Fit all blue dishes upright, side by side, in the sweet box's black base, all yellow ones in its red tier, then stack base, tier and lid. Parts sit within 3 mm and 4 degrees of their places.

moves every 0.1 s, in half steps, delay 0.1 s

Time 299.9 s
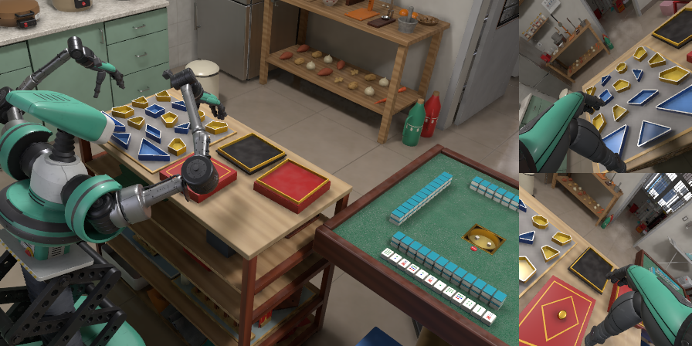C536 R463736651500600499567500575096t515488623i521606624m504606625r487607622l472604602e469727560 L368743710499600500433499426096t515512623i521394624m504394625r487393622l472396602e284746681

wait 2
Li501500500r500511501l500502501
Li502500500m501500500r500542494l502524507
Li502500500m502500500r502564467l506554496
Lr503552448l507561468
Lr502524456l504538454
Li501500500l502512463
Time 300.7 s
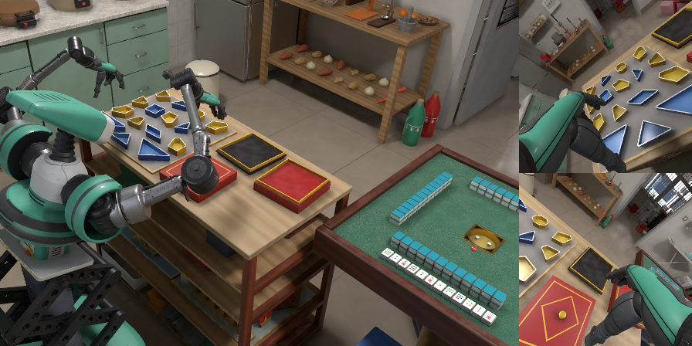C536 R463736651500600499567500575096t515488623i521606624m504606625r487607622l472604602e469727560 L368743710499600500433499426096t515512623i523394624m506394625r489457592l477450598e284746681

Lr500500495l500500486
Li500502501r500499495l501500494
R506498482500502500500 L488506511t500494501i500509501m500506500
R514498456500504500500 L470514530500498500500t500489501i500515501m500512500
R523496429500508500500 L449524547t500489501m500512500
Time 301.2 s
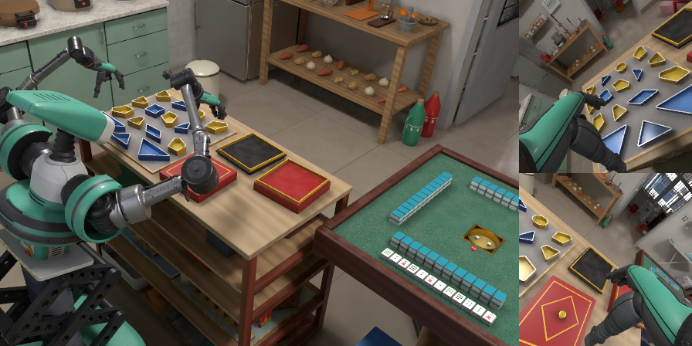C536 R464736650500600499567500574096t515488623i521606624m504606625r487607622l472604602e469727559 L367744710499600500433499426096t515511623i524398625m506395625r490460567l479461560e283746681

R531494411500510500500 L438530559500498500500t500487500i500510499m500512500
R534494400500510500500 L429534568500496500500t500487500i500511500m500512500
R537496393500510500500 L424536573t500487500i500512500m500512500
R538496389498512502500 L421538576502496500500t500487500i500513500m500512500
R540494388498512502500 L421538576502496500500t500489500i500512500m500512500
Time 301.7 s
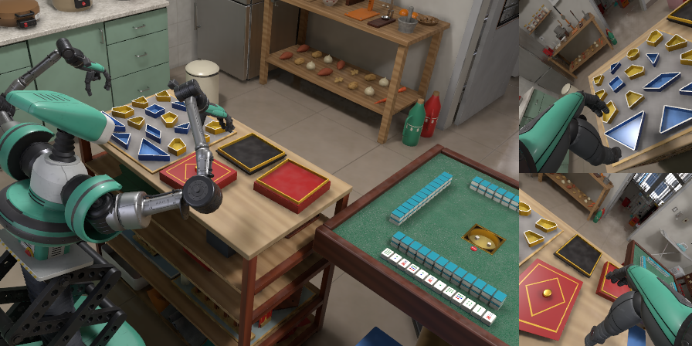C536 R472735627501600500573499569096t515488623i521606624m504606625r487607622l472604602e472731540 L351752726499600499435499424059t515491624i524418625m506415625r490460566l479461559e273748673

R540494388498512500500 L421538576502496500500t500490500i500512500m500512500
R540494388500512500500 L423538575502496500500t500491500i500512500m500512500
R540494388500512500500 L423540575502496500500t500491500i500505500m500512500
R538496389498512500500 L423540575500496500500t500490500i500505500m500505500
R538496389498512500500 L421538576500496500500t500497500m500505500
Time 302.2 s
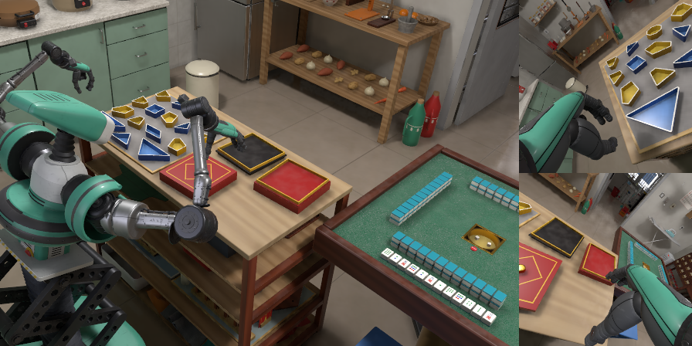C536 R482733598500600501580499560096t515488623i521606624m504606625r487607622l472604602e469738517 L331762746500600500437500422025t515476624i524436625m506434626r490460566l479461559e267749668

R538494391498512500500 L423538577502496500500t500496500
R539496393498512500500 L423540577502496502500t500497499i500502499m500503499
R538500397500510500500 L423538575502496502500t501487496i499507498m500506497r500500498l500499498
R533510410500508500500 L426540572t500498500i500501500m500501500r500500499l500499500
R524518427500508500500 L430540570502496500500t500493498i499503499m500503499r500500498l500500499
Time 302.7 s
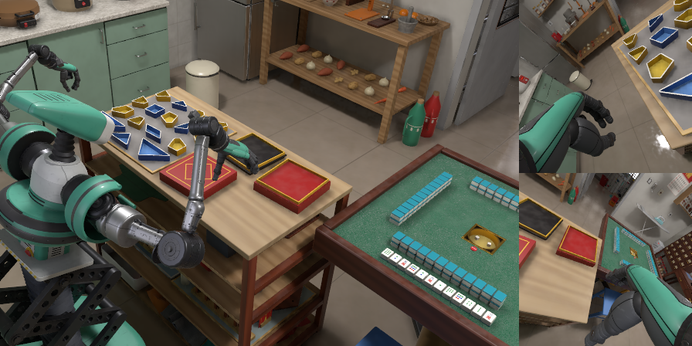C536 R492733570500600500586500551096t515488623i521606624m504606625r487607622l472604602e461746500 L310772766500600499439500420011t515467623i524440625m506440624r490460566l479461559e271750672

R514518456 L442542559t501490496i499505498m500505498r500500497l500500498
R508510482 L457544545t500504501i500497501m500498501r500500501l500501501e539502528
L474534529500498502500l500500502e527496518
R500498500 Lr500500502l500500502
Lr500500501
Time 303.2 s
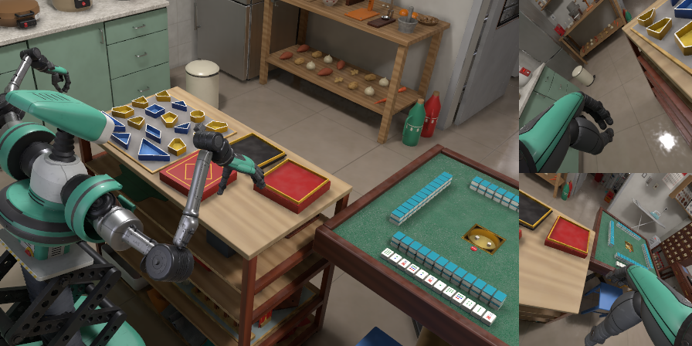C536 R496736560500600500587500548096t515488623i521606624m504606625r487607622l472604602e455749493 L296783779501600500441500419008t516464623i523441625m506441625r490460565l478461559e281751680

hold
L500500500
hold
B500500499
B501500492
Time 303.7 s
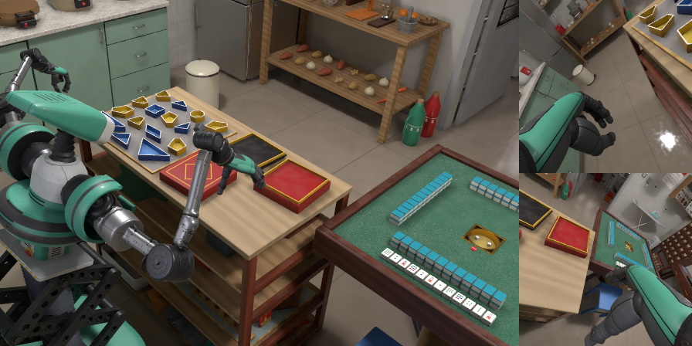C536 R496736560500600500588500548096t515488623i521606624m504606625r487607622l472604602e456749494 L296783779500600500442500419014t515468624i523439626m506439625r490460566l478461559e281751680

B503500479
L502498500 B506501464
B508501451
B510501440
B511501432
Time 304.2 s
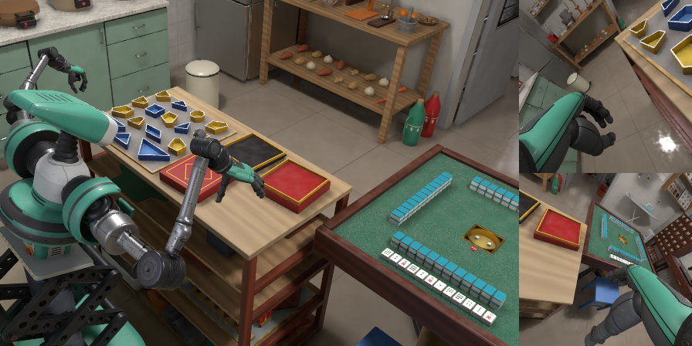C536 R496736548500600500592500540096t515488623i521606624m504606625r487607622l472604602e450749485 L318783785500600500434500425014t515468624i523439626m506439625r490460566l478461559e294751687

B512501426
B513501422
B513501422
B512501426
B511500432
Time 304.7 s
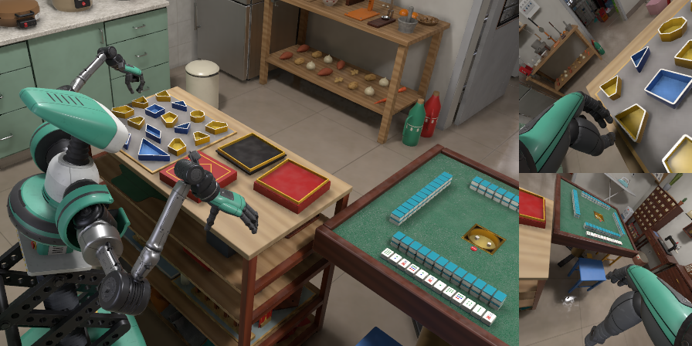C536 R491736514500600500599500515096t515488623i521606624m504606625r487607622l472604602e430749465 L381783789500600500417500445014t515468624i523439626m506439625r490460566l478461559e332751701

R498500498 B509501441
B507501452
B506501465
B504500480
hold
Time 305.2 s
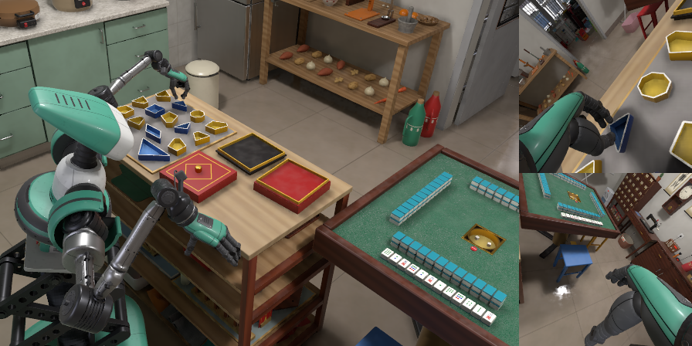C536 R481736489500600500600500495096t515488623i521606624m504606625r487607622l472604602e412749454 L427783781500600500408500462014t515468624i523439626m506439625r490460566l478461559e362751704

hold
hold
hold
hold
L498514502
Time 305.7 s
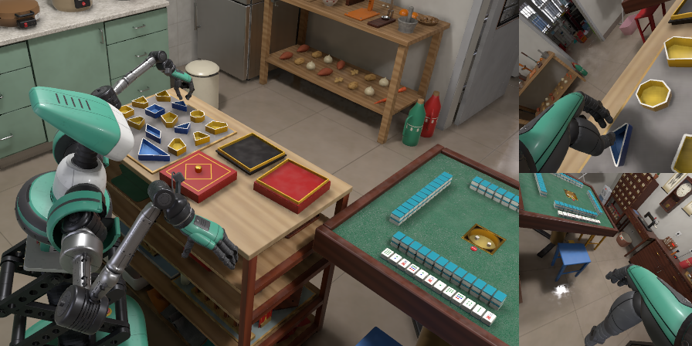C536 R481736488500600500600500494096t515488623i521606624m504606625r487607622l472604602e411749454 L430783780500600500407500463014t515468624i523439626m506439625r490460566l478461559e364751704

L497528505
L497538505
L500538502
L500524500
hold
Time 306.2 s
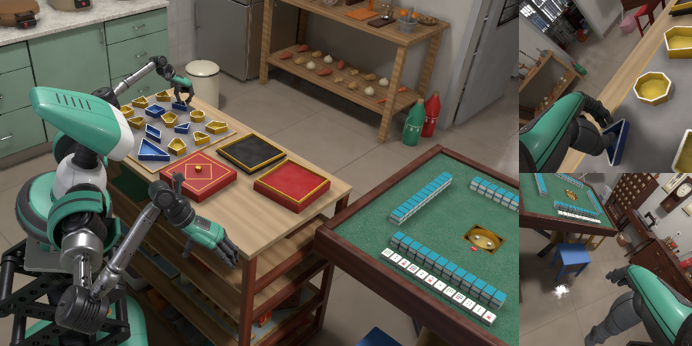C536 R481736488500600500600500494096t515488623i521606624m504606625r487607622l472604602e411749454 L430790781500600500407500463014t515468624i523439626m506439625r490460566l478461559e363753704

hold
Lt500498500i500503500m500503500
Lt500496500i500506500m500505500
L500500500m500505500
Lt500496500i500506500m500505500
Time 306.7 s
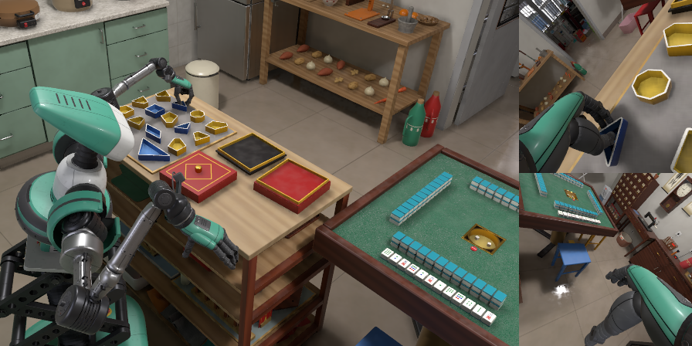C536 R481736488500600500600500494096t515488623i521606624m504606625r487607622l472604602e411749454 L430791781500600500407500463010t515467624i523441626m506442625r490460566l478461559e363753704

Lt499496501i500506500m500505500
Lt499496501m500505500
L500494500t500497500
L500472498t501494497i499504498m500502498r500500499
L505448493t502488495i498507497m500505497r500500497l501500497
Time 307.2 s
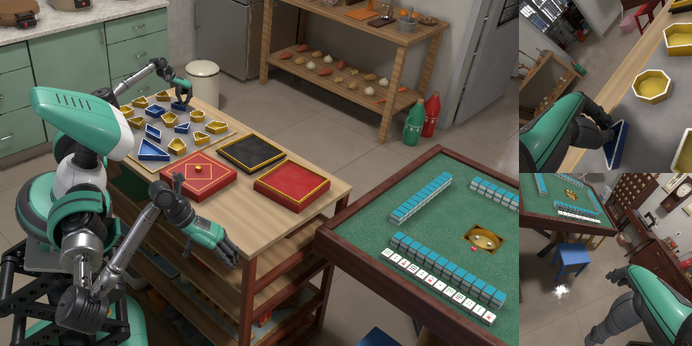C536 R481736488500600500600500494096t515488623i521606624m504606625r487607622l472604602e411749454 L430791781500600500407500463001t515463626i524448626m506448626r490460566l478461559e363753704

L520438473500492500500t502483493i498508497m500506496
L542444449500482500500r500500497
L555464428500474500500i498508497m499507496r500500497l501499498
L565484415500472498500l501499498
L570496410500470498500r500500497l500500498
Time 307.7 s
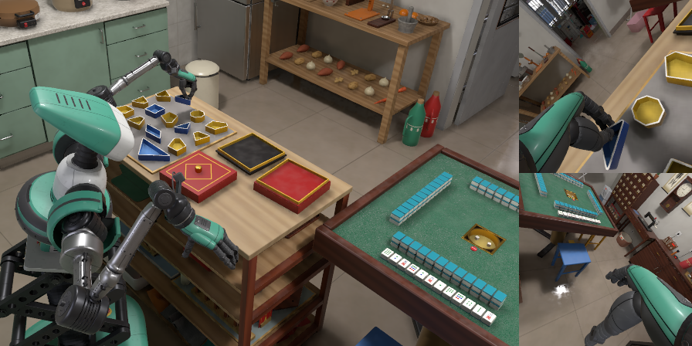C536 R481736488500600500600500494096t515488623i521606624m504606625r487607622l472604602e411749454 L437778772500600500412500453000t515461624i524448626m507448625r490460562l479460556e358751704

L572498410500470500500r500500497l500500498
L572500410500470500500
L572500410498470498500r500499497l500499498
L572498410498470498500
L570498410500470500500e555500500
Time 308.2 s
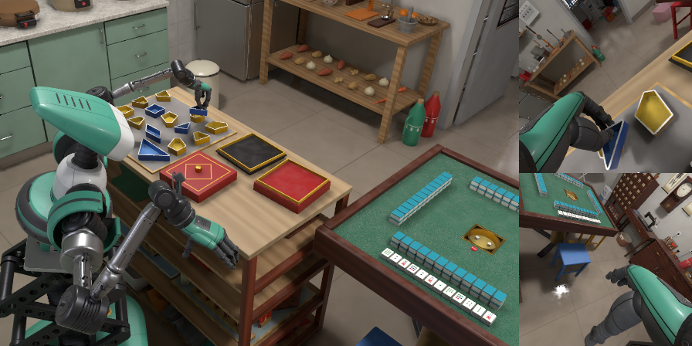C536 R481736488500600500600500494096t515488623i521606624m504606625r487607622l472604602e411749454 L455778749501600501427501431000t515461624i523449626m506448625r490460558l479460553e359752704

L569500408500470500500m500507497r500499499l500499499e567500497
L571498408500470500500e578500492
L572502410500470500500e585504487
L572498410500470500500r499499499l500500499e592500479
L570500410500470500500e596498472
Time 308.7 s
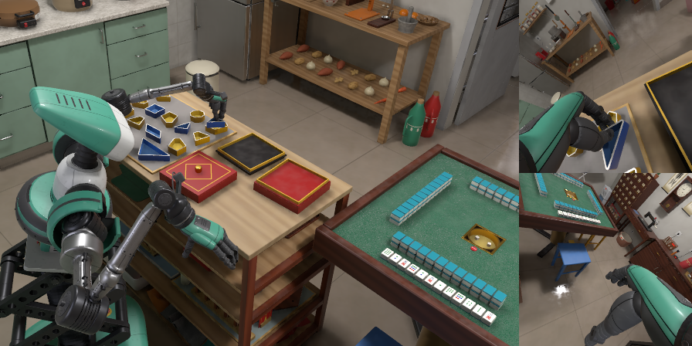C536 R481736488500600500600500494096t515488623i521606624m504606625r487607622l472604602e411749454 L473778725501600501448502414000t515461624i523449626m507448625r490459557l478458551e377753703

L569500408500470500500e600496463
L569500408500470500500e602498452
L570498410500470500500e602492442
L570500410500470500500e599490432
L570500410502470500500e599488420
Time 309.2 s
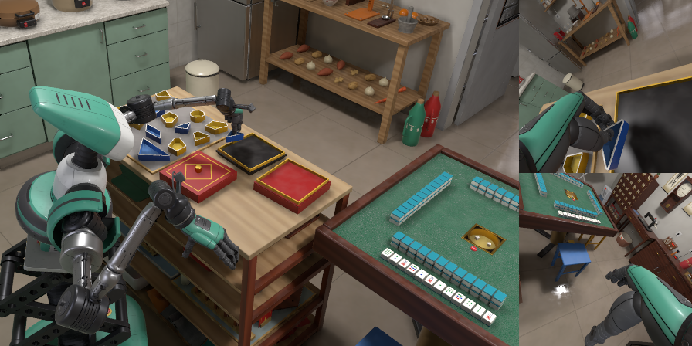C536 R481736488500600500600500494096t515488623i521606624m504606625r487607622l472604602e411749454 L492778702501600501473501404000t515461624i523449626m507448625r490458556l478458551e403752693

L566502413502472500500
L561506418500474500500
L548518433500478500500
L536526451502484500500
L519520475502492500500
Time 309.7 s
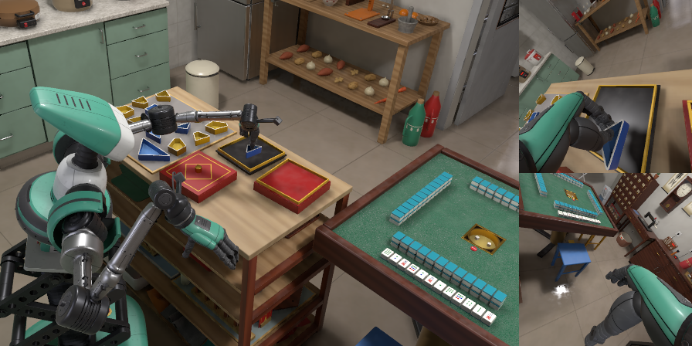C536 R481736488500600500600500494096t515488623i521606624m504606625r487607622l472604602e411749454 L508780681500600502498502400000t515461624i523449626m507448625r490458556l478458551e425749670

L506508492
hold
hold
L501508504497500497500
L504518507497500495500
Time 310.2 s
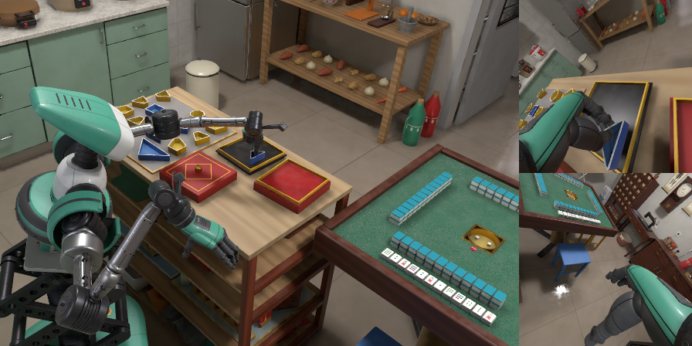C536 R481736488500600500600500494096t515488623i521606624m504606625r487607622l472604602e411749454 L510783678500600503501503400000t515461624i523449626m507448625r490458556l478458551e427750666

L504522507
L501520504
L502518500
L502518498
L502512498
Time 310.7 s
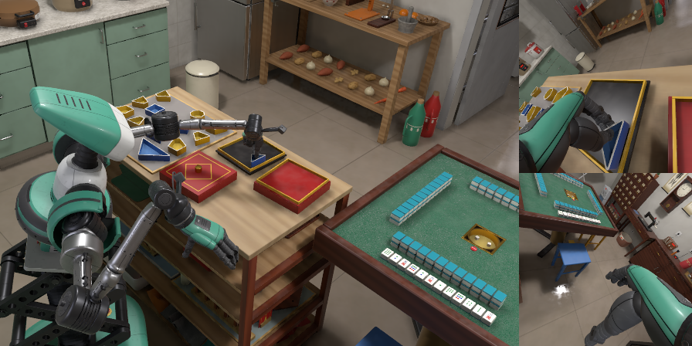C536 R481736488500600500600500494096t515488623i521606624m504606625r487607622l472604602e411749454 L511788679502600501501501400000t515461624i523449626m507448625r490458556l478458551e427753667

hold
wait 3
Lt503484494m499508496r500499500
L500498498
hold
hold
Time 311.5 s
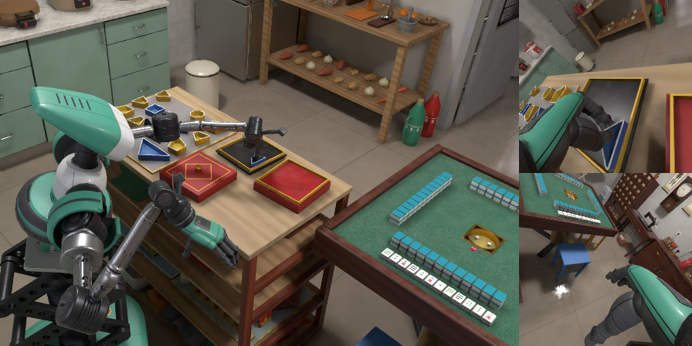C536 R481736488500600500600500494096t515488623i521606624m504606625r487607622l472604602e411749454 L512790678502600501501501400000t515461624i523449626m507448625r490457556l478458551e427754667

hold
Lt501492498i499504499m499504498
Lt500501500i500501500m500501500
L500500500i500499500m500499500
Lt500501500i500498500m500498500
Lt500501500i500495501m500497500
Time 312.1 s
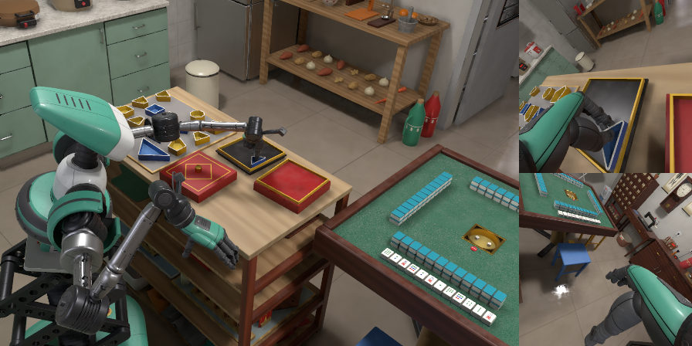C536 R481736488500600500600500494096t515488623i521606624m504606625r487607622l472604602e411749454 L512790678502600501501501400001t515464625i523449626m507447626r490457556l478458551e427754667

Lt500502500i500495500m500497500
Lt500506500i501487500m500493500r500501504l501501503
Li501487499l500501503
Lt500502500i501491498r500502507l501502506
Lt500499500i500498499l500501504
L496486501i500502500r500499503l500500502
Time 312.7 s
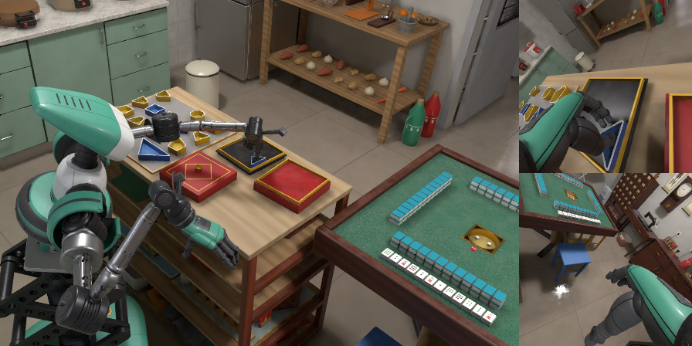C536 R481736488500600500600500494096t515488623i521606624m504606625r487607622l472604602e411749454 L512790678502600501501501400016t515469625i524437625m507439625r490459560l478460554e427754667

L493462504500502500500r500500502l500500502
L475452518500504500500r500500502
L447462537502508500500r500501503e455490570
L424478552504512499500r500501501l501500501
L413490561502514502500r500501501l501500501
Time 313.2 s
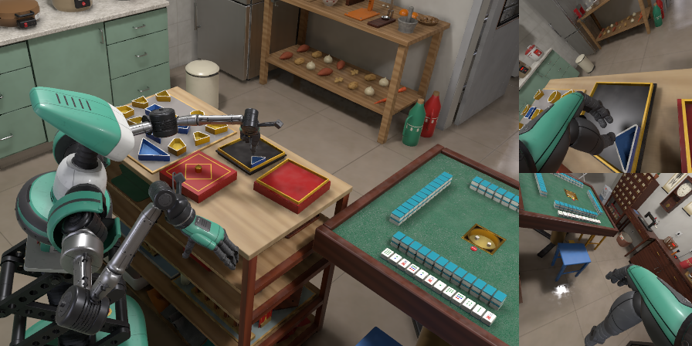C536 R481736488500600500600500494096t515488623i521606624m504606625r487607622l472604602e411749454 L507782682503600502498502400014t515468625i524439625m507439626r490459565l478461558e423751674

L410498562502514502500
L410500562502514502500
L410500562502514502500
L410500564502514502500e396500557
L408498564502514502500e390496550
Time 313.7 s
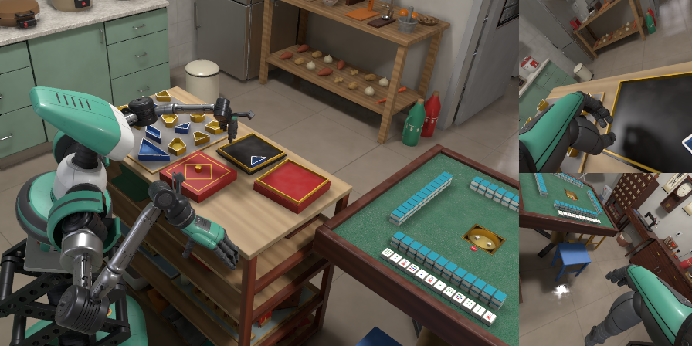C536 R481736488500600500600500494096t515488623i521606624m504606625r487607622l472604602e411749454 L484781697503600505486505401014t515468625i524439625m507439626r490460566l479461559e399755695

L408500562504514501500e388496540
L410500562504514501500e387496528
L412496561502514500500
L408498562502512500500
L408502562502512502500
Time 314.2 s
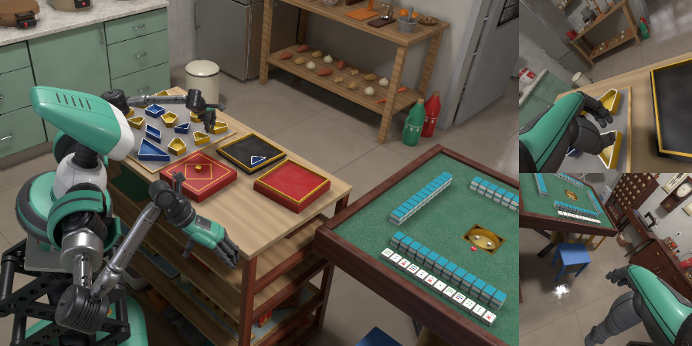C536 R481735488500600500600500494096t515488623i521606624m504606625r487607622l472604602e410748453 L460780714504600508473509404014t515468625i524439625m507439626r490460566l479461559e369753704

L410498564504514501500
L410498564504514499500e385486481
L410498562504514499500e387486471
L410498562504514499500e397490464
L408496562504514499500
